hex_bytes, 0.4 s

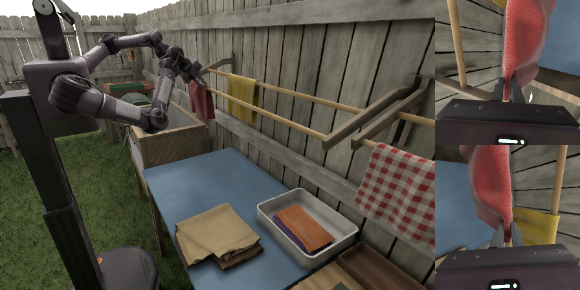R -77 243 1207, 59 74 32, 66 -67 35, 14. L -165 243 1371, 58 75 32, -66 67 -36, 14. Base. Camera 811, 0 44 90, 100 1 0

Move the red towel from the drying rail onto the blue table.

8007FF7D0806813810E8A8027FE7C8800800800E8F800800800
